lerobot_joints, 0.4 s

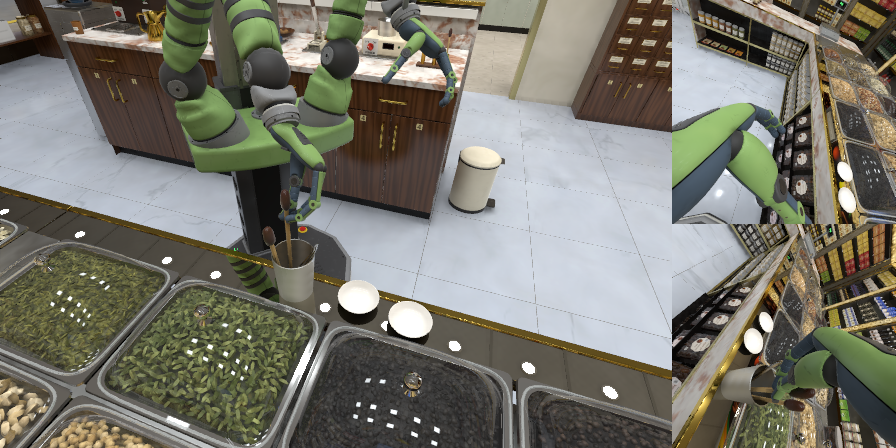R joints -64 38 -58 116 2 1 -32, 648 -153 166, 28 -44 -85, 83 56 -1, 0, tips 15 32 147, 22 44 143, 6 50 145. L joints 16 -12 32 135 -61 30 142, 520 190 298, 53 -51 -68, -44 -85 30, 118, tips 15 27 141, 23 -110 144, 6 -110 144. Torso joints 518. Camera 1151 -308 579, -69 34 -64, 43 90 2
{"right_j1.pos": -64.0, "right_j2.pos": 37.5, "right_j3.pos": -58.2, "right_j4.pos": 116.2, "right_j5.pos": 2.4, "right_j6.pos": 0.7, "right_j7.pos": -32.3, "right_grip.pos": 0, "right_thumb_x.pos": 15.2, "right_thumb_y.pos": 32.1, "right_thumb_z.pos": 146.8, "right_index_x.pos": 22.2, "right_index_y.pos": 44.1, "right_index_z.pos": 142.8, "right_middle_x.pos": 6.1, "right_middle_y.pos": 49.6, "right_middle_z.pos": 144.5, "left_j1.pos": 16.0, "left_j2.pos": -11.7, "left_j3.pos": 31.9, "left_j4.pos": 134.8, "left_j5.pos": -61.5, "left_j6.pos": 30.2, "left_j7.pos": 141.9, "left_grip.pos": 100, "left_thumb_x.pos": 15.1, "left_thumb_y.pos": 27.5, "left_thumb_z.pos": 140.9, "left_index_x.pos": 23.2, "left_index_y.pos": -110.2, "left_index_z.pos": 143.8, "left_middle_x.pos": 6.1, "left_middle_y.pos": -110.3, "left_middle_z.pos": 143.7, "t1.pos": 517.7}

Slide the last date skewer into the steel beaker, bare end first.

{"right_j1.pos": -59.9, "right_j2.pos": 39.8, "right_j3.pos": -54.4, "right_j4.pos": 117.7, "right_j5.pos": 2.5, "right_j6.pos": -4.2, "right_j7.pos": -31.7, "right_grip.pos": 0, "right_thumb_x.pos": 15.2, "right_thumb_y.pos": 37.1, "right_thumb_z.pos": 145.8, "right_index_x.pos": 22.2, "right_index_y.pos": 42.1, "right_index_z.pos": 141.8, "right_middle_x.pos": 6.1, "right_middle_y.pos": 46.6, "right_middle_z.pos": 142.5, "left_j1.pos": 16.0, "left_j2.pos": -11.7, "left_j3.pos": 31.8, "left_j4.pos": 134.8, "left_j5.pos": -61.4, "left_j6.pos": 30.2, "left_j7.pos": 141.8, "left_grip.pos": 100, "left_thumb_x.pos": 15.1, "left_thumb_y.pos": 27.5, "left_thumb_z.pos": 140.9, "left_index_x.pos": 23.2, "left_index_y.pos": -110.2, "left_index_z.pos": 143.8, "left_middle_x.pos": 6.1, "left_middle_y.pos": -110.3, "left_middle_z.pos": 143.7, "t1.pos": 517.7}
